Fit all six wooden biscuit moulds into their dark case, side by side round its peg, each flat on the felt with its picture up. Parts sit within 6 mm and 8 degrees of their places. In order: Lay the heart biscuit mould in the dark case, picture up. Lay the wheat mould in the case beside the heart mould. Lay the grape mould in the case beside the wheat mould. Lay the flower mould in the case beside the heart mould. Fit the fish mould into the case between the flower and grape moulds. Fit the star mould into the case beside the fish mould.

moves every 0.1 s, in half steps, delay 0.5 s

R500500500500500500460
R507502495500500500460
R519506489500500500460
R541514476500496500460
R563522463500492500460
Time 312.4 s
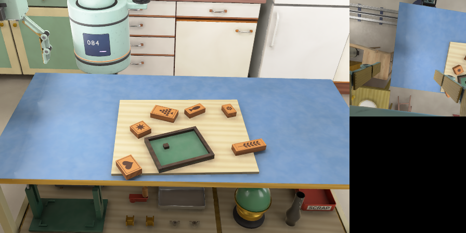C538 R373661522500600500600500501176e391487597

R582528452500490500460
R590530449500488500460
R593530447498486498470
R595532444498484498500
R595532444498484498500
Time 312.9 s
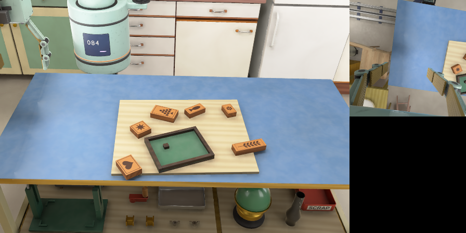C538 R381663517500600500600500504123e395490593

R595532444498484498500
R593530447497484496500
R593532445497484496500
R593532445497486496500
R595532444497486496500
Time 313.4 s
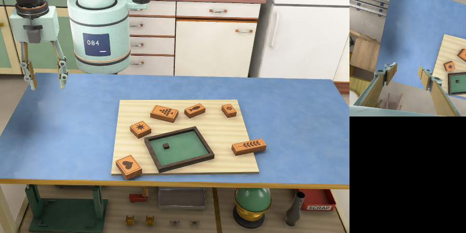C538 R405672503499600501599501516079e408498580

R595532444495484497500
R593534445495484497500
R592538447497484496500
R592542447497486496500
R588550447495486497500
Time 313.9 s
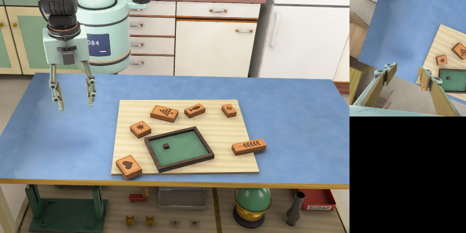C538 R429680489499600502596501529079e422509568

R582560450496484499500
R571570456496484499500
R560580463495486497500
R541576474495488497500
R524568483495490497500
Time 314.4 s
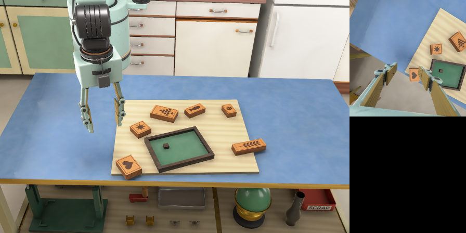C538 R453690475499600502591500542079e437524557

R511552492495492497500
R504532497
R500516500
hold
hold
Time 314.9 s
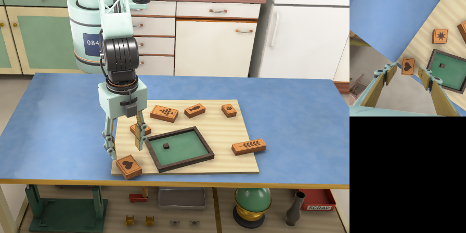C538 R467711466499600502585500553079e447541546

hold
R498502498
R498510498
R500520498
R500526498
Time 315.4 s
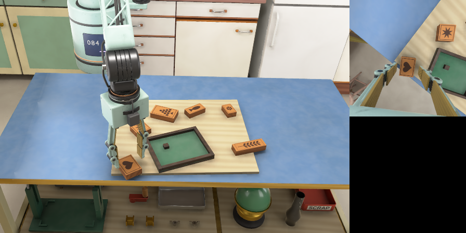C538 R468714466500600500584500554079e447544545

R500526500
R500518500
R500510500
hold
R500500500500500500469
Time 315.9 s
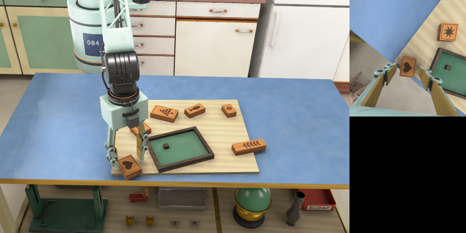C538 R467718466500600500584500554079e447546544

hold
hold
R500502500
hold
hold
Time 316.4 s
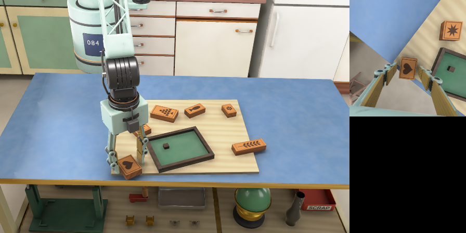C538 R467720466500600500584500554079e447548543

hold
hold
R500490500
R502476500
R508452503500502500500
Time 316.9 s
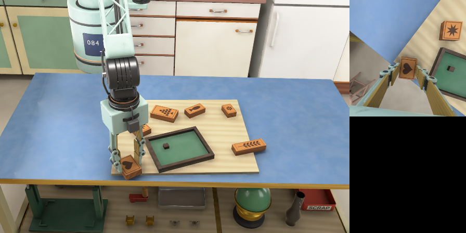C538 R467720466500600500584500554057e447548543

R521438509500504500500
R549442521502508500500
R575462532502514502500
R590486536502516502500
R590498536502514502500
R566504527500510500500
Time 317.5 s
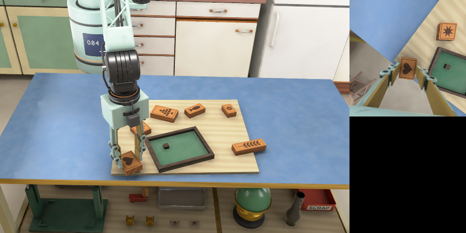C538 R469711466500600499585500553059e447542546

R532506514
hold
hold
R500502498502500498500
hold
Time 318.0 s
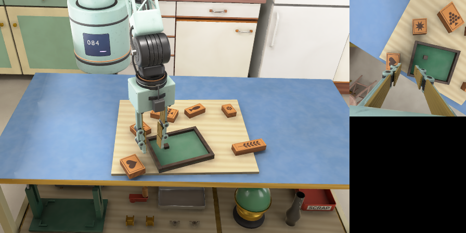C538 R491707475499600499591501542048e460538553

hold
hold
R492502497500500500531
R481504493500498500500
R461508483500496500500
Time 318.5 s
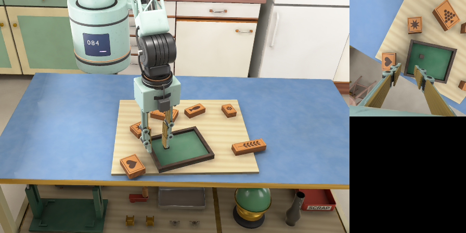C538 R491707475500600500591500542048e461539553

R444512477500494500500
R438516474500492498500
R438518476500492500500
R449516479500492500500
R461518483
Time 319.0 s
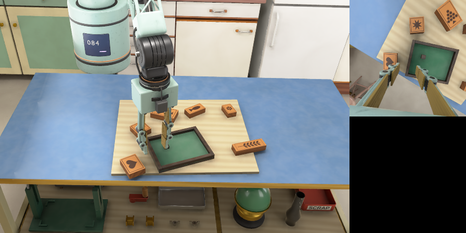C538 R485708473500600500590500544079e458539551

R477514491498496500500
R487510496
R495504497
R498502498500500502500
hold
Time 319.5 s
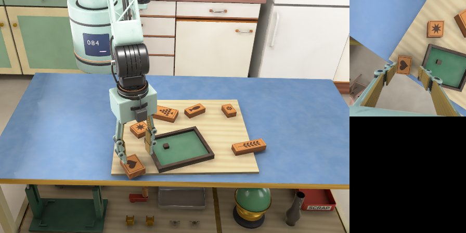C538 R472712468501600501587499549079e449543546

hold
R500510500
R500522500
R500528498
R500524498
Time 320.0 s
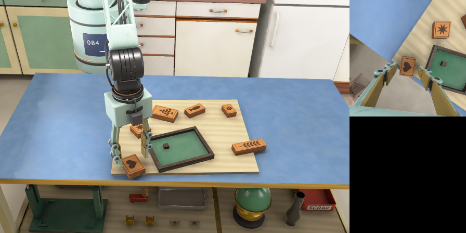C538 R471714467500600500586500550079e448544545

R500518500
hold
R500504500
R500500500498500500469
hold
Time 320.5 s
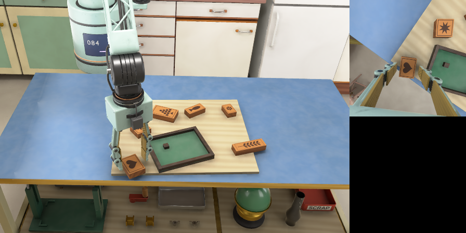C538 R471718467500600500586500550079e449547544

R500500500
hold
hold
hold
hold
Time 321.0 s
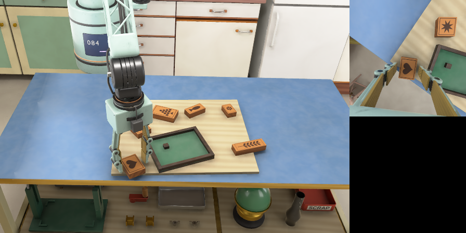C538 R471720467500600500587500550075e449548543

hold
R500486500
R502470502
R517444508502504500500
R536432515502508500500
R566444527502510502500
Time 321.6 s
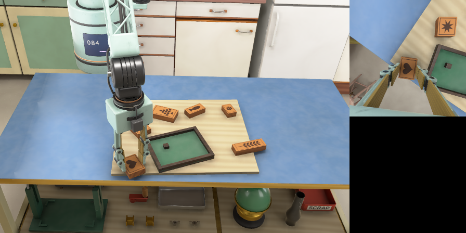C538 R471720467500600500586500550057e449548543

R590470538500512502500
R596498539500512502500
R586508536502510500500
R564522525502508498500
R543530518501508496500
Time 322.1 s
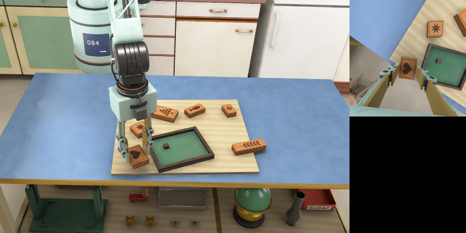C538 R478707470500600500589500546057e452539549

R522528511
R509520505499502496500
R502512500500502498500
hold
hold
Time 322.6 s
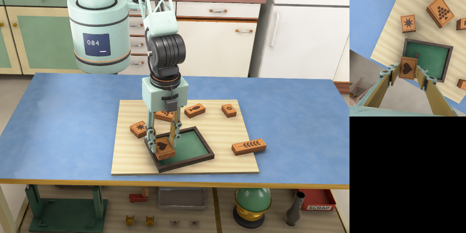C538 R498711478499600500593501537057e466541553

hold
hold
R500504500
R500508500
R500510500
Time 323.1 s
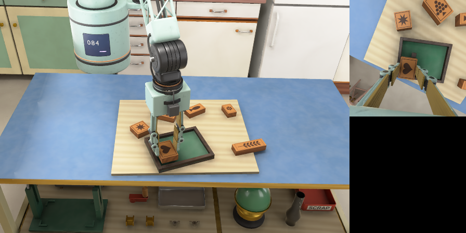C538 R499713478500600500593500536057e466542553

R500510500
R500510498
R498510498
R498508498
R498508498
R500508498
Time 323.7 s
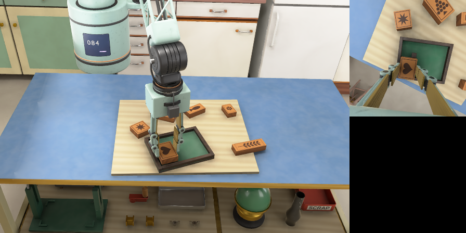C538 R499715478500600500593500536057e467544552

R500506500500498500510
R500502500500498500507
R500500500500500500500
hold
hold
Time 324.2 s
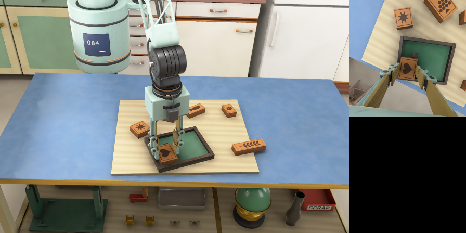C538 R498718478500600500593500536057e467546551

hold
hold
hold
hold
R502488502500500500494
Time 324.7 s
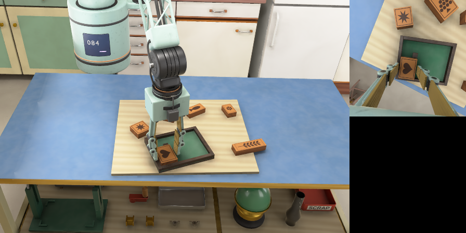C538 R498718478500600500593500536065e467546551

R506474503500496500500
R525462505500486500500
R544462508500476500500
R558472512500468500500
R562482513500464500500
R566494513500464500500
R567498515500464500500
R567500515500462500500
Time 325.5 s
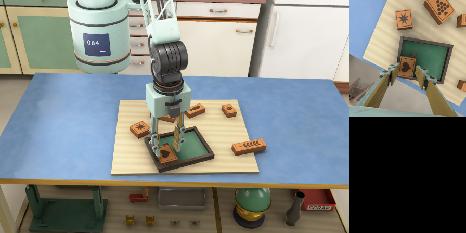C538 R501712478500600500590500543059e469542554

R566500513500462500500
R567500515500464500500
R567500515500464498500
R565500515500462498500
R564502513500462498500
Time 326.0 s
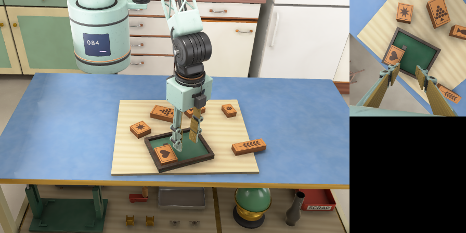C538 R518709482500600500572500569059e479543558

R566500513500464498500
R566500513500464498500
R567500515500464498500
R567500515500464498500
R567502515500464498500
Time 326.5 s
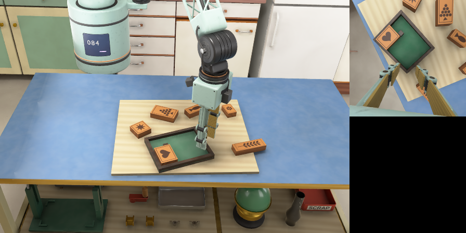C538 R537709486499600500541501591059e489547561

R566502513500462498500
R566506513500462498500
R564508513500464500500
R559514514500466498500
R550518511500470498500
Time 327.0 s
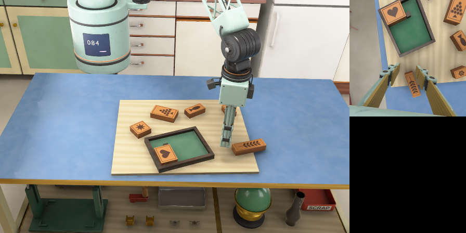C538 R553709490499600500512500599059e499553565

R531518508500478498500
R516518502500486498500
R504510499
hold
hold
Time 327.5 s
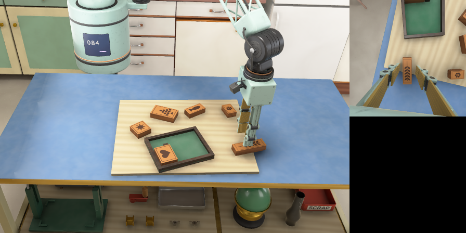C538 R571711493499600500476500597059e508561567

R500510500
R500522498
R500528498
R498524500
R498516502
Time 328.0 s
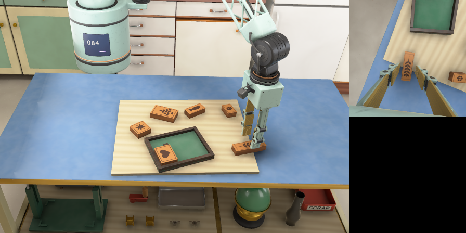C538 R573714494500600500470500595059e509563567

R500510500
hold
hold
R500500500500500500469
hold
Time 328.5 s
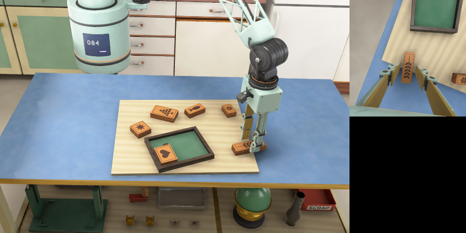C538 R573719494500600500470500596059e510566566

hold
hold
hold
hold
hold
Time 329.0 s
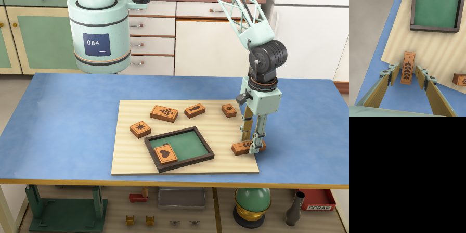C538 R573720494500600500470500596057e510567566

hold
R500486500
R498470498
R485446496
R465436493500498500500
R434444487
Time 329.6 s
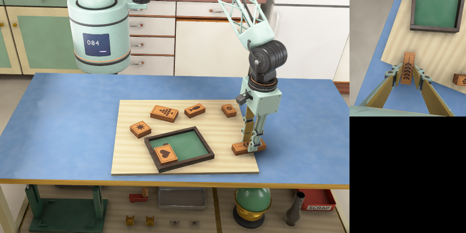C538 R573720494500600500470500596038e510567566

R408464481502496500500
R396488476
R391496475502496502500
R392498477501496504500
R396500476501496504500
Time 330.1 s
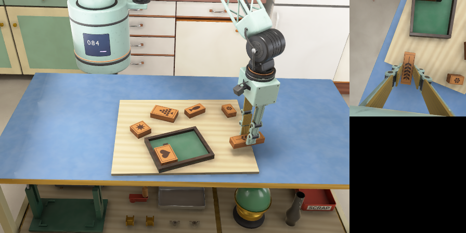C538 R566708492500600499470501595038e504555567

R404502479501496504500
R414506480
R431510485500498502500
R448514489500498502500
R469516492
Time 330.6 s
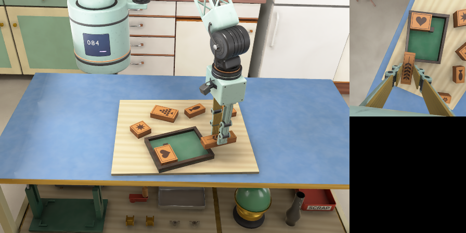C538 R535706485501600499466501594038e488545562

R486516498
hold
hold
hold
hold
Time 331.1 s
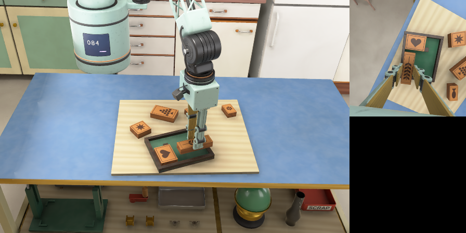C538 R521709482501600500464500593038e479544558

R500502500
R500504498
R500508498
R500510498
R500512500
R500512500
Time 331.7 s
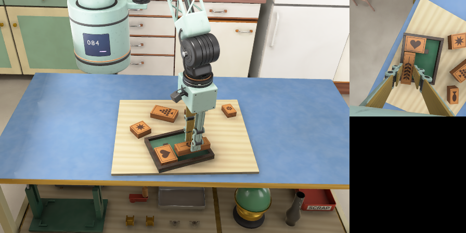C538 R521710482500600500464500593038e479544557

R500512500
R500512500
R502512500
R502510500
R502510498
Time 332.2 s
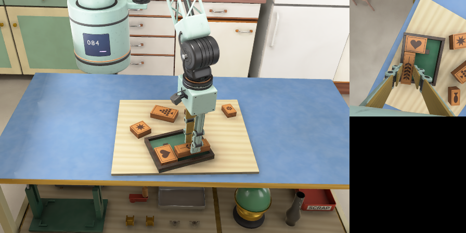C538 R521713482500600500464500593038e479546556

R500510498
R500510498
R500508500
R500504500500498500510
R500502500500498500507
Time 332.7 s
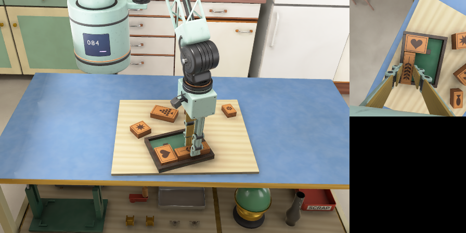C538 R521716482500600500464500593038e480549555

R500500500500500500500
hold
hold
hold
R500486502500500500534
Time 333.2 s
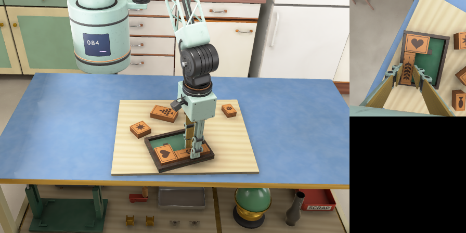C538 R521718482500600500463500593039e480550555

R497472508500502500500
R485458534500512500500
R473458564500522500500
R462470588500530500500
R456484601502534502500
R454496605504536501500
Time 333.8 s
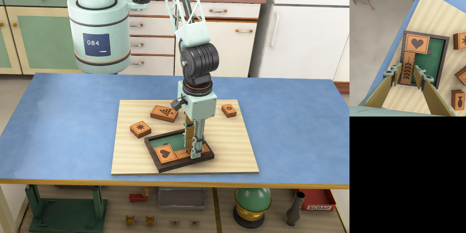C538 R521715482500600500464500593049e480548556

R454498605504536501500
R452500606504536501500
R452502604504534501500
R456504601504532501500
R459508595504532501500
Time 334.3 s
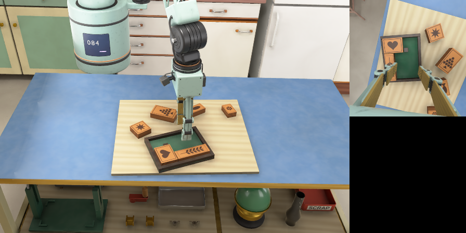C538 R510709507501600498493502600079e476529567

R465514580506528503500
R474518558506520503500
R485522534504514501500
R492520517504508501500
R497512506
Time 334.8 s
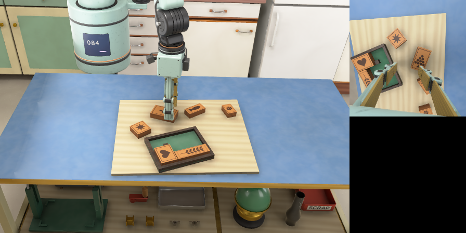C538 R499710533501600497523502597079e473518576

hold
hold
hold
R500510498
R500520498
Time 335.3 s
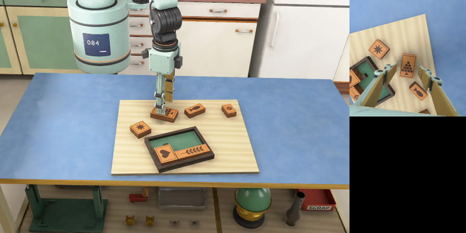C538 R496714540500600499532500595079e474519576

R500528498
R500526500
R500518500
R500508500
R500502500
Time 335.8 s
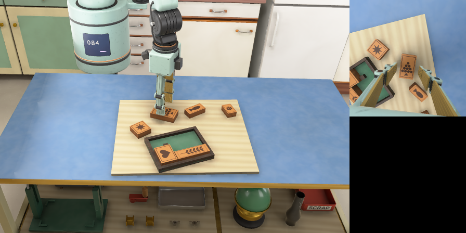C538 R496716539500600500532500595079e475520574

R500502500500502500469
hold
R500500500500500500500
hold
hold
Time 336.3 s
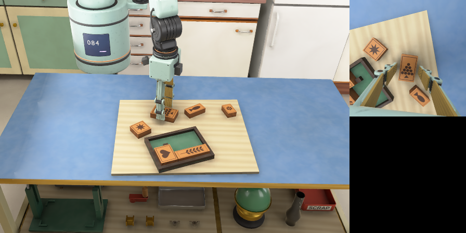C538 R496720539500600500532500595079e476523572

hold
hold
hold
R500488500
R502472500
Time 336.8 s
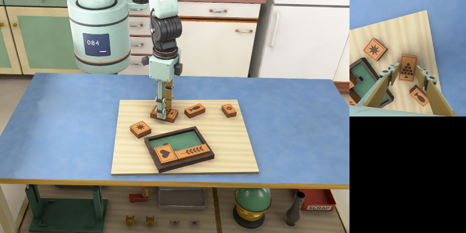C538 R496720539500600500532500595058e476524572

R505452493500506500500
R512440482500514500500
R523448464500526500500
R533464449500534500500
R540484440500536500500
R542492438500536500500
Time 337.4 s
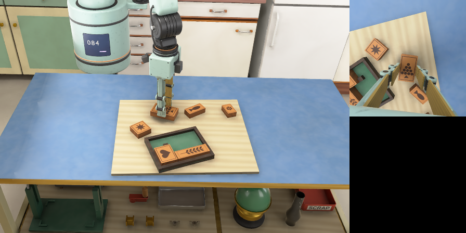C538 R496714539500600500534500594058e474520575

R542498438498538500500
R542500438498538498500
R542502440498536498500
R540500440496536499500
R542502438496538499500
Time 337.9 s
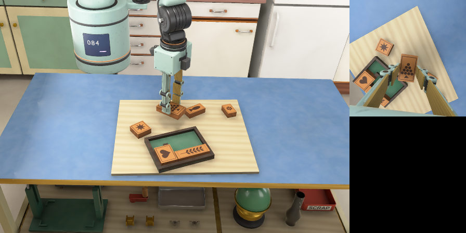C538 R504706526499600501559499581058e474519576

R540506440496536499500
R535512447498532498500
R527518460498526498500
R516518473495518497500
R507514489495510497500
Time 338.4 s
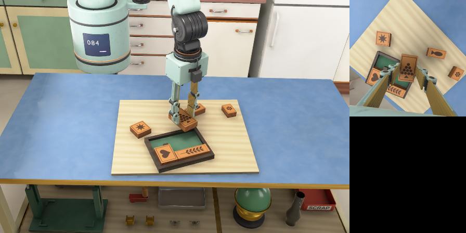C538 R515706510499600501583500556058e479528570

R502506498
hold
hold
hold
R498502498
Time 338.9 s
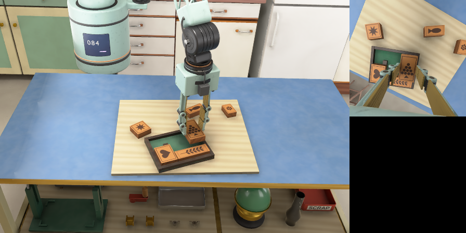C538 R522710501500600500593500537058e482535566

R498506498
R500510498
R500512500
R500512500
R500512500
R500510500
R500510500
